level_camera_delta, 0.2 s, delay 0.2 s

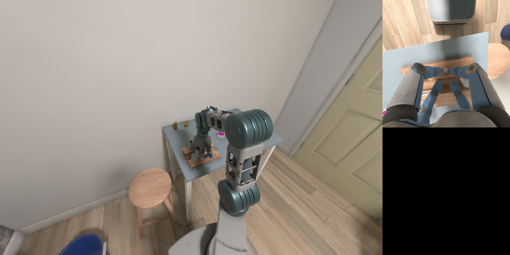R 60 602 523, 0 100 0, -86 0 51, 29, tips 0 -24 157, 24 0 157, 0 24 157, -24 0 157. Base. Camera 671, 0 60 80, 100 0 0

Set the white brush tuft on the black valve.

R500528500500500500501t500500500i501500500m500501500r500500500 B500500500
